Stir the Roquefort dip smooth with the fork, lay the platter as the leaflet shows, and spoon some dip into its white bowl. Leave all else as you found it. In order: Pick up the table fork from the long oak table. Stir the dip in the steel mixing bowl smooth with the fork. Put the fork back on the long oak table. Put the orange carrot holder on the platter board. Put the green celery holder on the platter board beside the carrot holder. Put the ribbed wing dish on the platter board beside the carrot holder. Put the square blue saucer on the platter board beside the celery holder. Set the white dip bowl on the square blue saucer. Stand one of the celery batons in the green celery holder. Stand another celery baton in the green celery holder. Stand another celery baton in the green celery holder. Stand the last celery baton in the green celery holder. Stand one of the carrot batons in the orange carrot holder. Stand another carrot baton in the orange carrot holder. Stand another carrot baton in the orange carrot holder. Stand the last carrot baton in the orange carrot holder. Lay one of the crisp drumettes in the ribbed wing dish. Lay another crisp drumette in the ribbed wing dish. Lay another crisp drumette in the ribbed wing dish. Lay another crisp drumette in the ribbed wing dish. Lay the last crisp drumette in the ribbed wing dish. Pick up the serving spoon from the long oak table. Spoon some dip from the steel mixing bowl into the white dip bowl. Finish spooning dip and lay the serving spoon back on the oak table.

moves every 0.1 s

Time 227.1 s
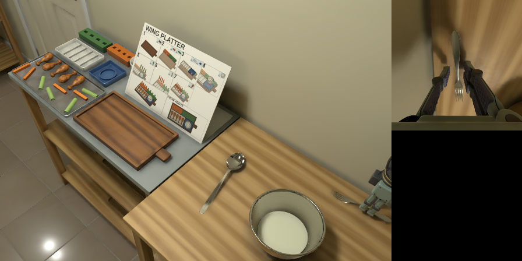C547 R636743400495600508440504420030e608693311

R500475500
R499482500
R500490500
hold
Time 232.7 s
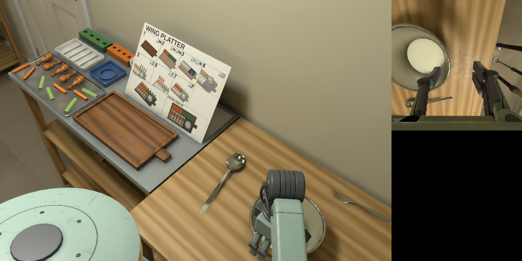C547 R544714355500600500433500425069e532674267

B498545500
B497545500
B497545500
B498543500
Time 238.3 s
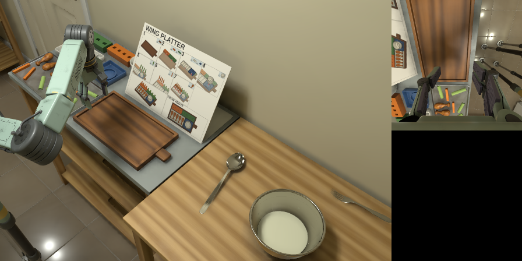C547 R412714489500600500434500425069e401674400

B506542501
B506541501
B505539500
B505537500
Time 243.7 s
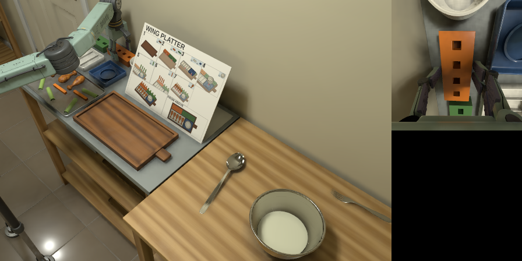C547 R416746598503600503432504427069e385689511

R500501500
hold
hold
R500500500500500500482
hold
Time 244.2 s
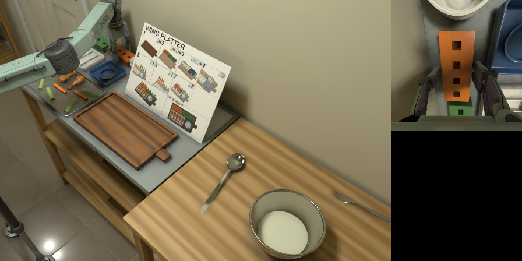C547 R416747599503600503432505427066e385689511

hold
hold
hold
hold
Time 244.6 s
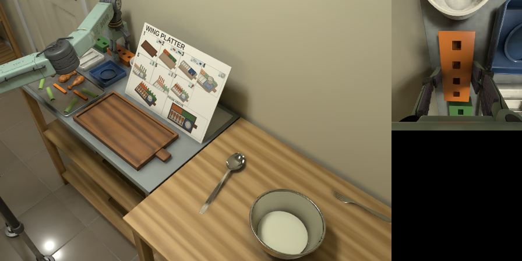C547 R416747599503600503432504427059e385689511

hold
R500500500500500500490
hold
hold
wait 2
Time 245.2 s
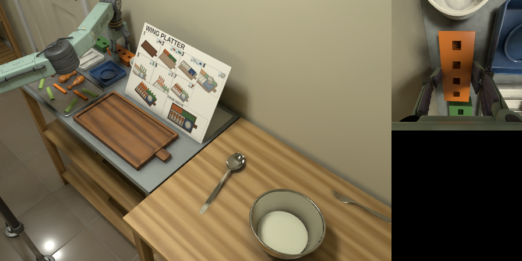C547 R416747599503600503432505427059e385689511

R500489500
R500475499
R497455495
R493443488
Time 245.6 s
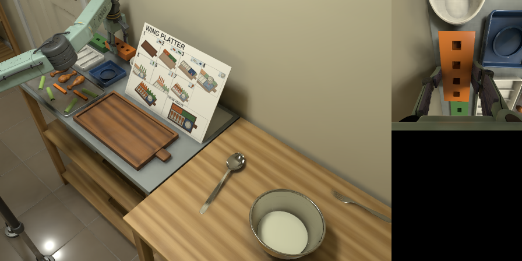C547 R415733597503600503432505427059e384685511

R486446472
R479462457
R475483445e501488440
R473499439499499501500
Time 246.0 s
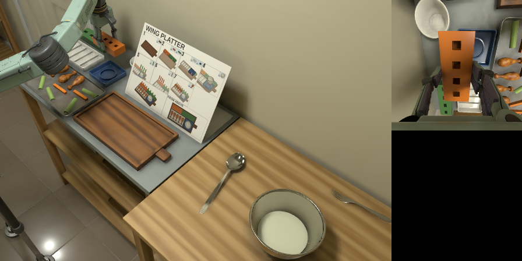C547 R406720578504600504432506427059e383675493

R478509435
R486511434
R499512434
R511513434
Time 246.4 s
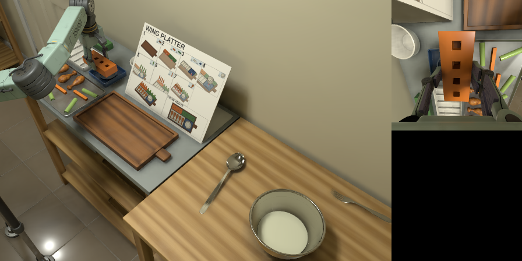C547 R403725550504600504432505426059e380675464

R523512438500499501500
R532511441e488518460
R537511443
R537511447499500500500
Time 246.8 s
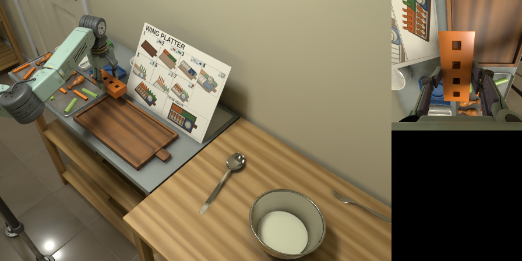C547 R417730525503600504433505426059e374682445

R531512456
R523512466
R514514480
R506514492
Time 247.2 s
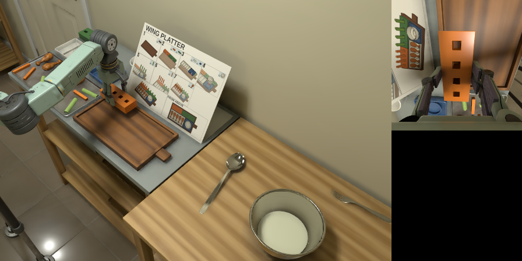C547 R426736513503600503433504426059e372687439

R502510498
R500505500
hold
hold
R500499500
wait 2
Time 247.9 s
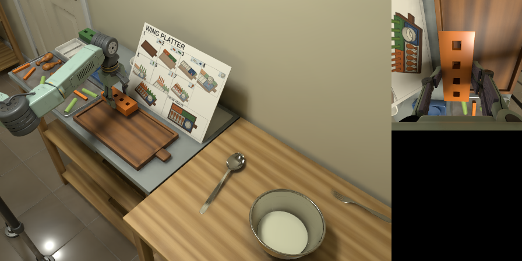C547 R426738513503600503433504426059e372688438

R499502500500499500500
R499506500
R500509500
R500510501
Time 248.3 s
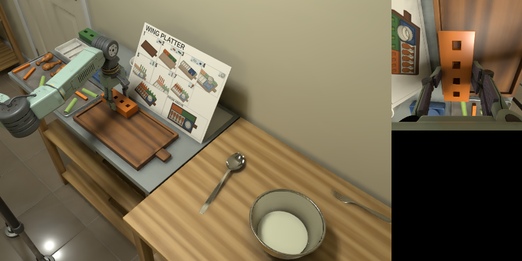C547 R426741513503600503434504425059e372689438

R500508503
R500504503
R500501502
R500500500501500500500
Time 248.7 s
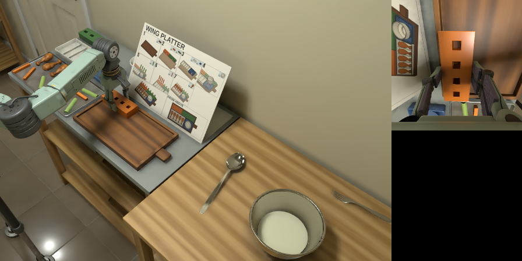C547 R426743514503600503434504425059e372690438

hold
R500500500500500500500
R500500500500500500510
hold
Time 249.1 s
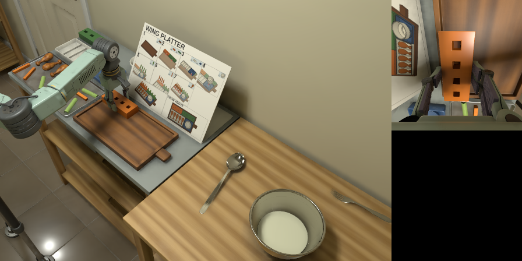C547 R426743514503600504434505425061e372690438

hold
hold
hold
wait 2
R500495500
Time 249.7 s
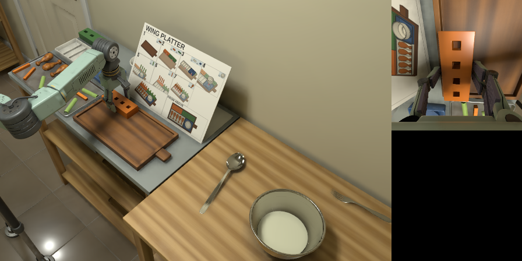C547 R426743514503600504434505425069e372690438

R500489500
R500482500
R499479500
R500482501
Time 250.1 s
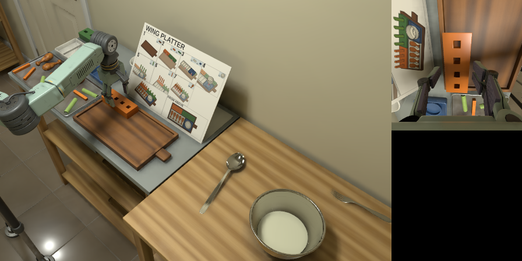C547 R426735514503600504434505425069e372687438

R500489500
R500495500
hold
hold
hold
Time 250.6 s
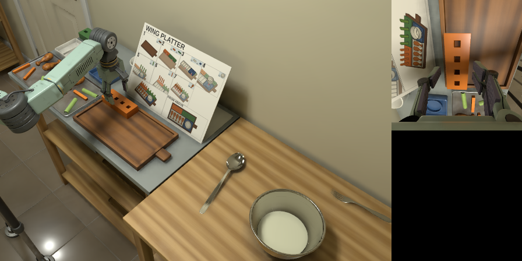C547 R426733514503600504434505425069e372686439

R497500509
R492499521
R486499538499500501500
R481499551
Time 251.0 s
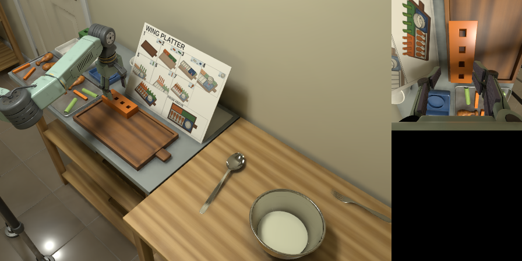C547 R422733522503600503434504425069e374684444

R477499559e519496538
R476498560
R477498560500500500500
R477498560
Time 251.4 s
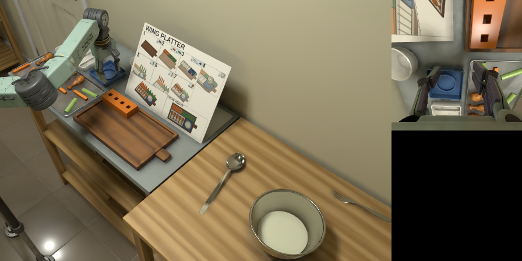C547 R412732548502600502434503425069e382682462

R477499561500500501500
R477499561
R477499559500501500500
R476498561500500500500
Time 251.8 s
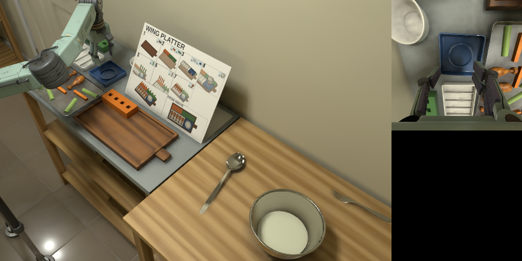C547 R402732574501600501433502426069e385680484

R477498561500500500500
R478498560500500500500e496503558
R477498560500500500500
R477499560
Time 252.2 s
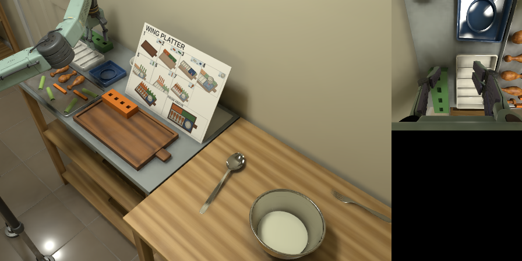C547 R392731600500600500433500425069e383680510

R478499558500500500500
R480499554
R483502544
R488505533
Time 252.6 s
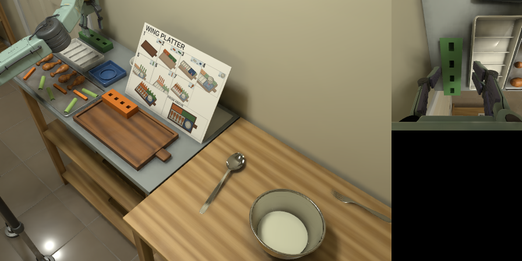C547 R382731623500600499433499426069e373682534

R494509519
R498512509
R500510503
R500505501500501500500
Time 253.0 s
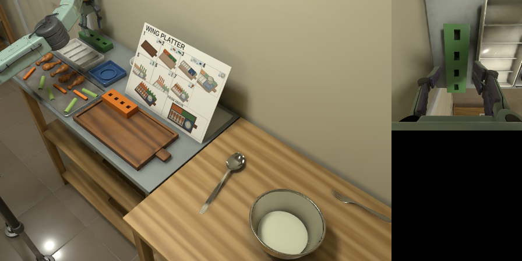C547 R380735628500600500433500426069e371684539

hold
hold
R501501499
hold
